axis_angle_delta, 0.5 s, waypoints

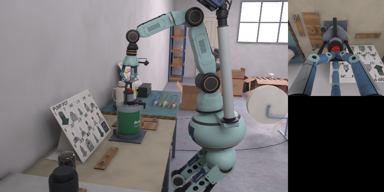R 418 47 336, 5 -1 -100, 66 75 3, 7, tips 0 -9 144, 6 1 145, -17 9 146. Base. Camera 318 1403 582, 1 -97 -24, -100 -2 2

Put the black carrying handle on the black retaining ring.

position: 0.0 0.0 0.0; rotation: 0.03 0.99 -0.11 0.3; gripper: 1.8; thumb: 0.0 -0.6 0.0; index: 0.5 0.3 0.0; middle: -0.3 0.2 0.0
base: 0.0 0.0 0.0
